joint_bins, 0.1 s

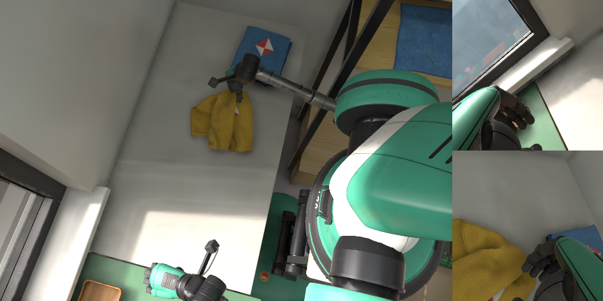R joints -8 20 13 114 6 -96 48, 353 -381 99, -18 23 -96, 55 -78 -30, 36, tips 15 21 124, 21 72 125, 4 73 126, -12 73 122, -27 74 110. L joints -12 29 -9 130 9 -69 26, 405 215 161, 13 0 -99, -99 1 -13, 28, tips 15 -25 124, 21 -68 126, 4 -68 125, -12 -69 122, -27 -70 110. Torso joints 448. Base. Camera 247 195 1199, 8 -32 -94, -97 -24 0

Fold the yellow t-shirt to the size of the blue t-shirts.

128 129 126 129 132 128 122 96 128 128 128 128 128 128 128 128 128 128 128 128 128 128 128 128 128 128 128 128 128 128 74 128 128 128 128 128 128 128 128 128 128 128 128 128 128 128 128 128 128 128
